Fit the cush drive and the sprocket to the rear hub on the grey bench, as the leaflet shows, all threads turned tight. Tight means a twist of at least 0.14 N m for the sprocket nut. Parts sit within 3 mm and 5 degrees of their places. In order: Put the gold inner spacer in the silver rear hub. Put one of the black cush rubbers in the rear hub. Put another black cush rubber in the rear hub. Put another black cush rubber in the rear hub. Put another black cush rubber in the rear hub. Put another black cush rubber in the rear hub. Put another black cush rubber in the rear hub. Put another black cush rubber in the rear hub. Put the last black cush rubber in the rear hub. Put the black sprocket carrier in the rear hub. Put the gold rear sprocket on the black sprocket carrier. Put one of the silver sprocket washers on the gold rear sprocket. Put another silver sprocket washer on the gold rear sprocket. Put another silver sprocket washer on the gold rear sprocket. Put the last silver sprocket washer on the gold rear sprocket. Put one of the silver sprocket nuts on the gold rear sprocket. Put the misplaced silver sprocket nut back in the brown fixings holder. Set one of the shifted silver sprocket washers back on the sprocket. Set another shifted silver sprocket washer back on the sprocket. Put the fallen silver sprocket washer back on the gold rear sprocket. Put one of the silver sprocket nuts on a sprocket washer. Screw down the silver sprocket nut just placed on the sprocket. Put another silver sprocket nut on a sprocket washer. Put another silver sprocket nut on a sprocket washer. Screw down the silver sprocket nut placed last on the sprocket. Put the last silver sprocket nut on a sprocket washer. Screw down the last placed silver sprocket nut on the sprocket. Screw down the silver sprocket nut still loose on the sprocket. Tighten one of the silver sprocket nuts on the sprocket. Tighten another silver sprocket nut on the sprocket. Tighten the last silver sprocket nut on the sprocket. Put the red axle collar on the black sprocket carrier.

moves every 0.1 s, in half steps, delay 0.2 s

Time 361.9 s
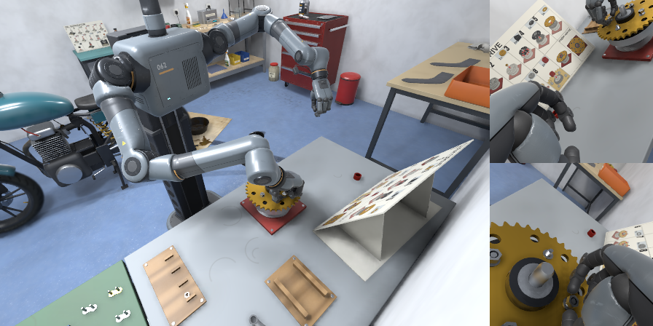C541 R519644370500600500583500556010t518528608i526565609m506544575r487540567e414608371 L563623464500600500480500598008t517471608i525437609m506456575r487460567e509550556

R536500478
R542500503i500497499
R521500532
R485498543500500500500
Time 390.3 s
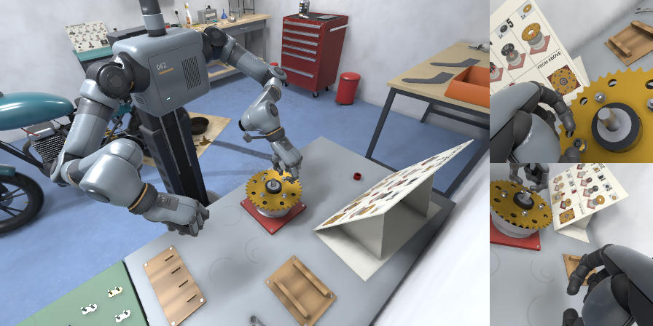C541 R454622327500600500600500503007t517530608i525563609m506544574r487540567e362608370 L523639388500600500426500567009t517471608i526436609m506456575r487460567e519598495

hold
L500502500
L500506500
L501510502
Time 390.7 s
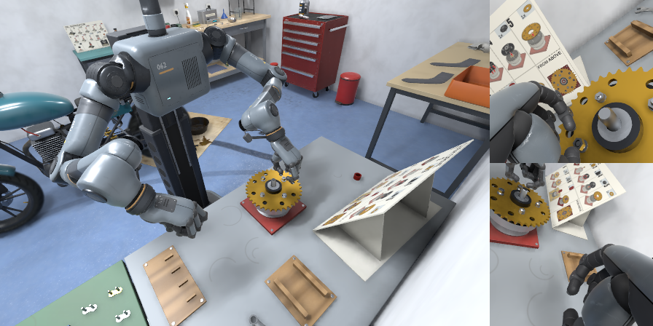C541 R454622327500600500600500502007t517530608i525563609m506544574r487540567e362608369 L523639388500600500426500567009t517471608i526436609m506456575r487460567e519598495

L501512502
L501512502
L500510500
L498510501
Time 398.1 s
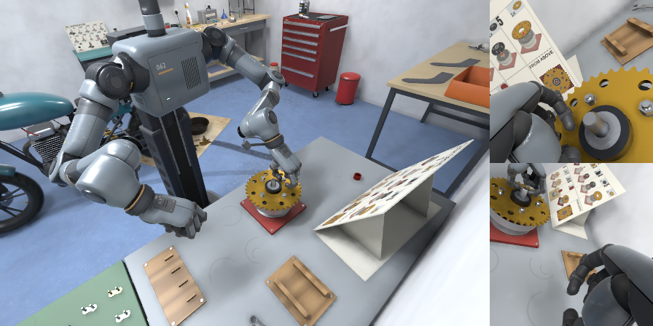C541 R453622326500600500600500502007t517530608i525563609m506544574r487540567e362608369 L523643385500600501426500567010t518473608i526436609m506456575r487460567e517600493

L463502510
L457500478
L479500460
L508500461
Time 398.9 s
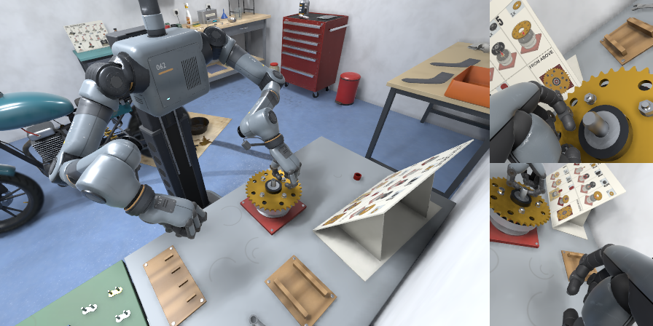C541 R453622326500600500600500502007t517530608i525563609m506544574r487540567e362608369 L523643385500600501426500567011t518473608i526436609m506456575r487460567e517600492

L480500501
L489500499
hold
hold
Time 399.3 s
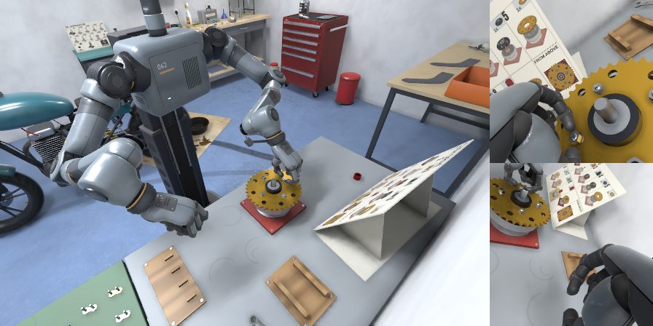C541 R454622327500600500600500502007t517530608i525563609m506544574r487540567e362608369 L524643389500600500426500567010t517472608i526436609m506456575r487460567e518600496

hold
hold
L506500513e506494515
L507500525e509492527
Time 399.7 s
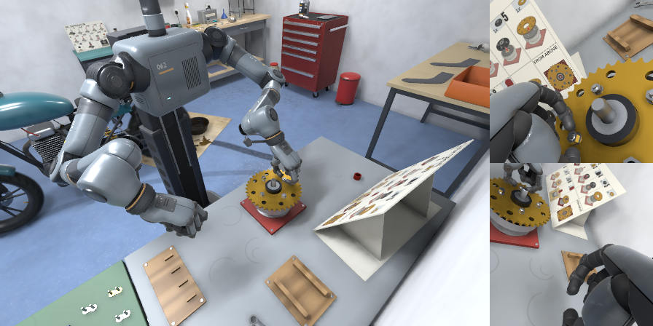C541 R454622327500600500600500502007t517530608i525563609m506544574r487540567e362608369 L524643389500600500426500567010t517472608i526436609m506456575r487460567e518600496

L486500508
L468500480
L481500460
L508500459i500502499
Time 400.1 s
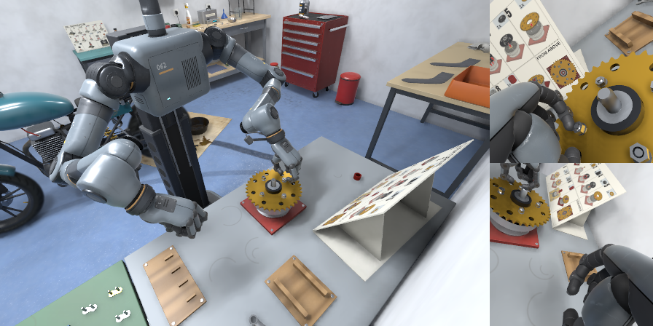C541 R454622327500600500600500502007t517530608i525563609m506544574r487540567e362608369 L523643391500600500425500567010t517472608i526434610m506456575r487460567e518600496

L534498487
L543498522
L524500543
L497500542
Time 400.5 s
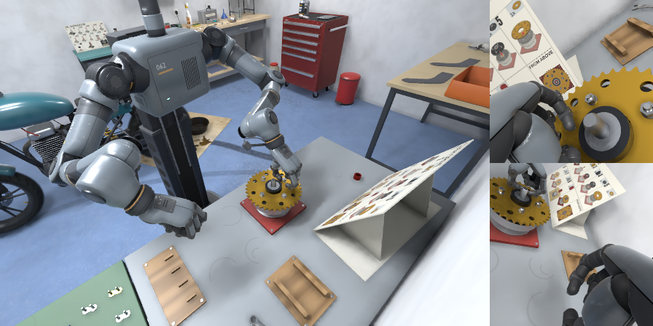C541 R453622326500600500600500502007t517530608i525563609m506544574r487540567e362608369 L524643385500600501426499567011t518474608i526436609m506456575r487460567e518600492

R504500501 L466502511e498504507
R497502497 L457500476e493502475
L479498458
L508500461
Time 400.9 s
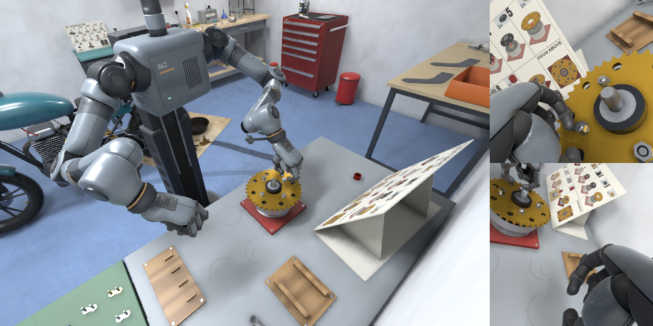C541 R455622327499600500600501502007t517530608i525563609m506544574r487540567e363607369 L524643392500600500426500567010t517472608i526435609m506456575r487460567e518600498

R501498502 L535500491
L543500524
L523500541
L491502537
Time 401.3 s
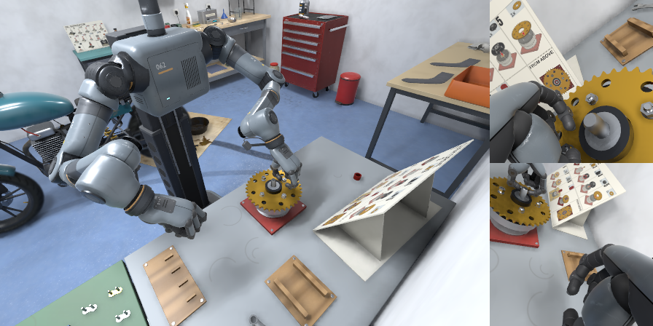C541 R453622326500600500600500502007t517530608i525563609m506544574r487540567e362607369 L524643385500600501426499567012t518474608i526435609m506456575r487460567e517599492

L463500510
L457498478
L479500460e496496460
L511500462
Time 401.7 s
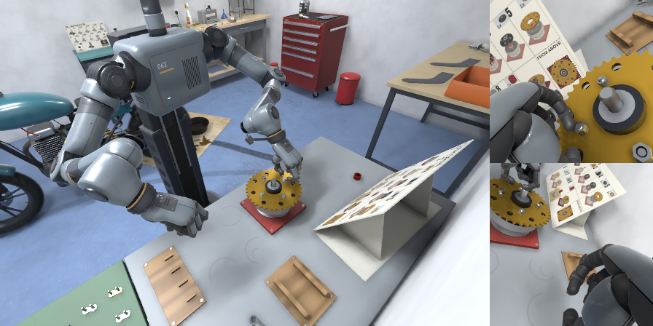C541 R454622327499600500600500502007t517530608i525563609m506544574r487540567e362607369 L524643392500600500426500567010t517472608i526435609m506456575r487460567e518600498

L537500490
L543500522
L526500543
L494502539
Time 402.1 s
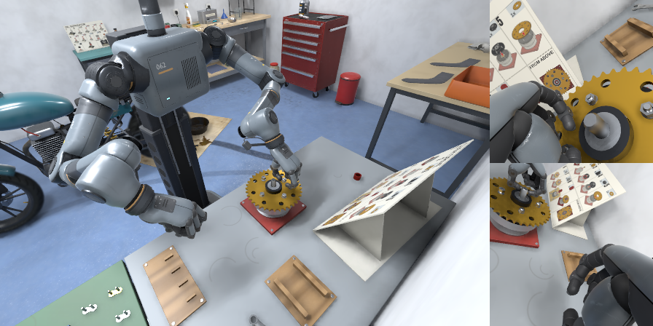C541 R453622326500600500600500502007t517530608i525563609m506544574r487540567e362607370 L524643386500600500426500567012t520475609i526436609m506456575r487460567e518599494

L466502511
L457500478
L479500460
L508500461
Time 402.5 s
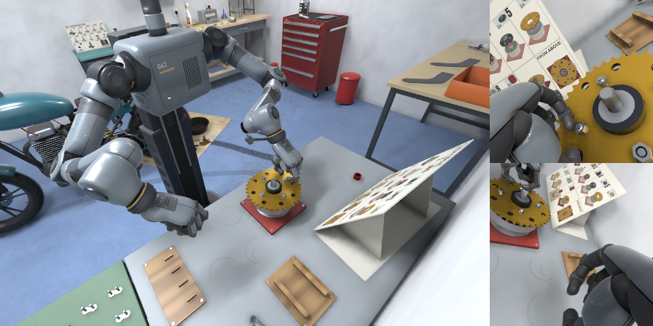C541 R454622327499600500600501502007t517530608i525563609m506544574r487540567e362607369 L524643392500600500426500567010t517472608i526435609m506456575r487460567e518600498

L535498491e509486496
L543500522
L523500539
L492502539
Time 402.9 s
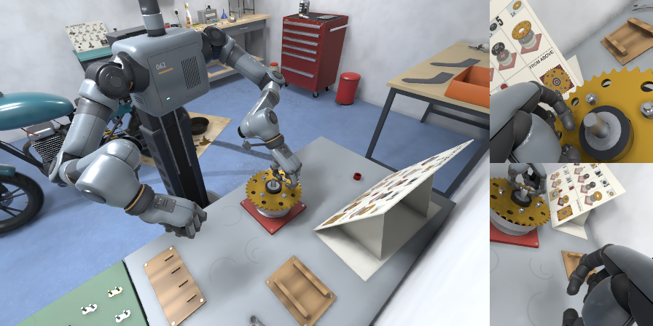C541 R453622327500600500600500502007t517530608i525563609m506544574r487540567e362607369 L524643385500600501426499567012t517474608i526435609m506456575r487460567e517600492

L463500510
L457498478
L479500460
L510502460
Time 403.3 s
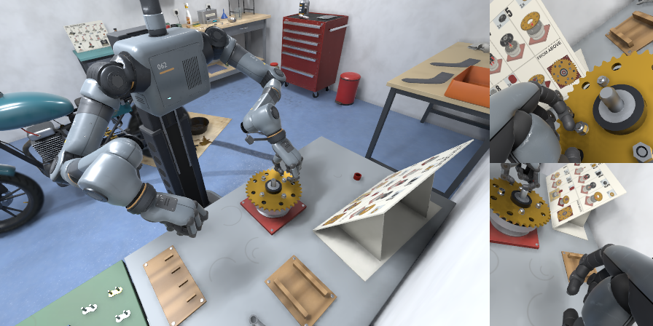C541 R454622327499600500600501502007t517530608i525563609m506544574r487540567e362607369 L524643392500600500426500567010t517472608i526435609m506456575r487460567e518600498

L537500490
L542500520e514486521
L519500524
L489500511
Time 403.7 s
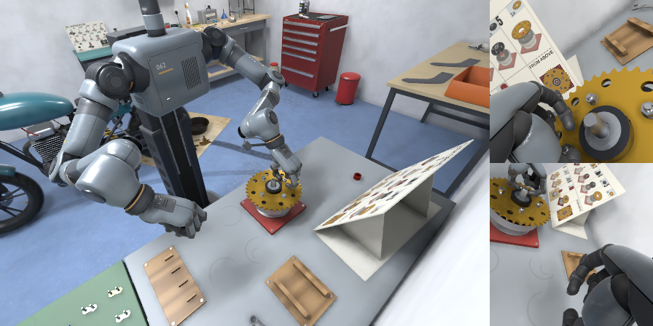C541 R453622327500600500600500502007t517530608i525563609m506544574r487540567e362607369 L524643385500600501426499567012t518474608i526436609m506456575r487460567e517600492

L480502501
hold
hold
hold
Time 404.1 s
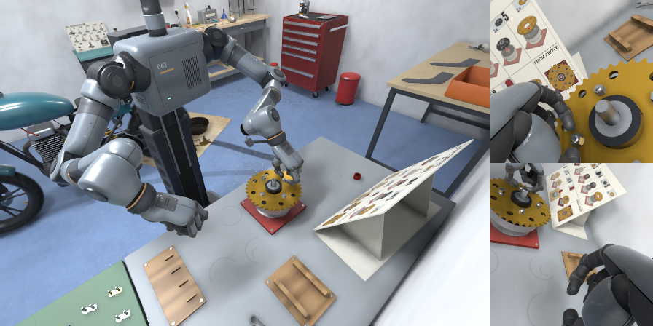C541 R454622327499600500600500502007t517530608i525563609m506544574r487540567e362608369 L524643388500600500426500567010t517472608i526436609m506456575r487460567e518600495

hold
hold
L498476501500502500500
L496454501499506498500
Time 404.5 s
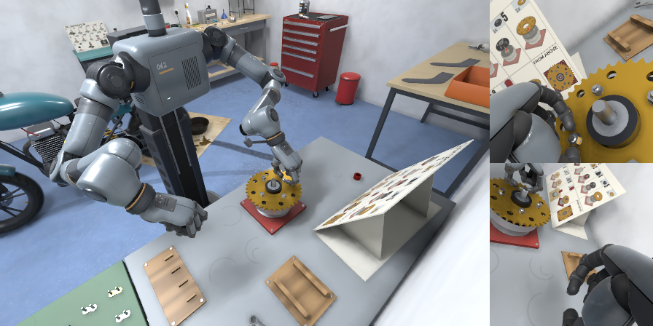C541 R454622327500600500600500502007t517530608i525563609m506544574r487540567e362607369 L524643388500600500426500567010t517472608i526436609m506456575r487460567e518600495

L494452500501518496500
L490462501502528493500
L487474499502532491500
L485484500501534489500
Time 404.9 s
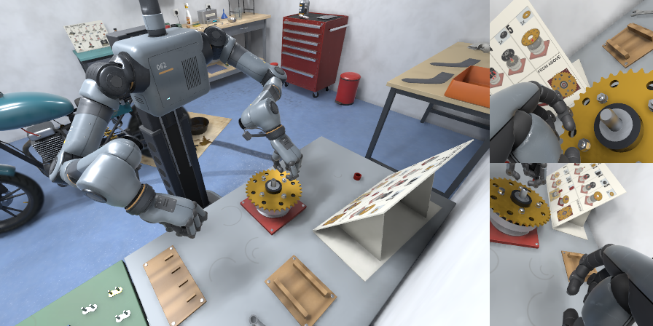C541 R454622327500600500600500502007t517530608i525563609m506544574r487540567e362607369 L523636388502600500430501572010t517472608i526436609m506456575r487460567e520597496

L485490500501534489500
R500500500 L485492500502534491500
L488494501502534491500
L488496501499534490500e510480514
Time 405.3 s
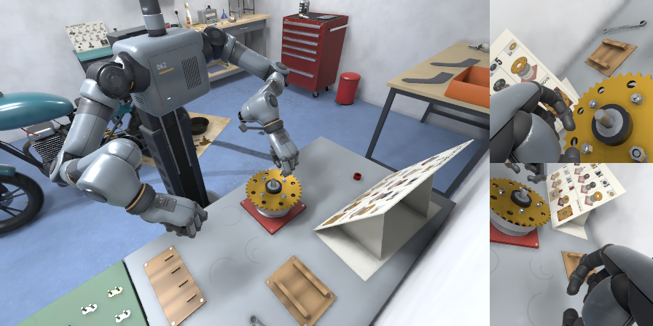C541 R454622327500600500600500502007t517530608i525563609m506544574r487540567e362607369 L520632388510600500451504587010t517472608i526436609m506456575r487460567e522593498

L486496502497534490500
L486496502497534490500
L486496502498534492500
L485496500498534492500
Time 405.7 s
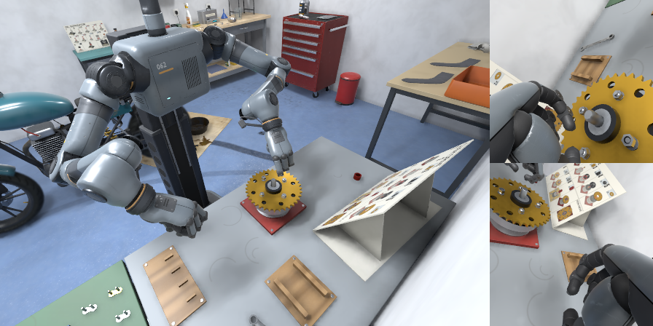C541 R454622327500600500600500502007t517530608i525563609m506544574r487540567e362607369 L517630388518598496478508597010t517472608i526436609m506456575r487460567e524589502

L488496501496534491500
L488496501494534491500
L488496503494534493500
L486496502496534493500
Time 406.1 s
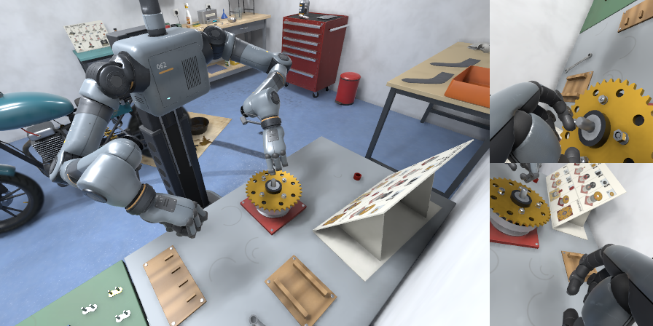C541 R454622327500600500600500502007t517530608i525563609m506544574r487540567e362607369 L515630388523597489505510599010t517472608i526436609m506456575r487460567e526586505

L488496501496534491500
L488496501494534491500
L488496503492534494500
L488498503494534493500
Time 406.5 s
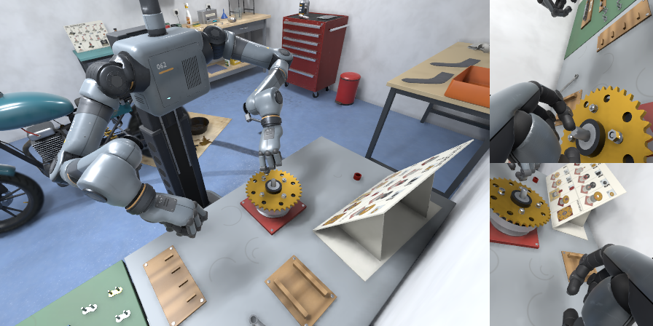C541 R454622327500600500600500502007t517530608i525563609m506544574r487540567e362607369 L512629388525595480529512595010t517472608i526436609m506456575r487460567e527583507

L490500503494534491500
L488502501494534491500
L488506501494534493500
L488510503494534493500
